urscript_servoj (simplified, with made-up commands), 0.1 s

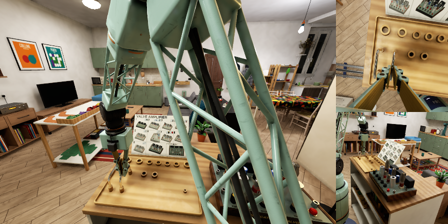R joints -25 21 116 0 43 48, 600 270 980, 0 0 -100, -38 -92 0, 8. Torso joints 15. Base. Head -17 20. Camera 69 183 1485, 90 -27 -34, -29 -96 0
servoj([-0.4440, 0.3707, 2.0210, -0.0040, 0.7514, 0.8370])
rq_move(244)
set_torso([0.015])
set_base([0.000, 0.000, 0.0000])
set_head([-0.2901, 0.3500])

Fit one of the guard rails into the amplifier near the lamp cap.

servoj([-0.4440, 0.3512, 2.0032, -0.0041, 0.7880, 0.8370])
rq_move(255)
set_base([0.000, 0.000, 0.0003])
